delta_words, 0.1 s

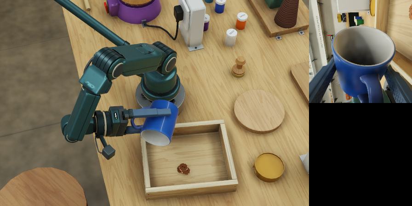R 13 972 628, 95 21 21, -24 97 10, 78. Camera 1114, 0 82 57, 100 1 0

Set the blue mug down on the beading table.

R left 52 down 17 away 17 tipnear 27 ccw 13 tipleft 4 close 10
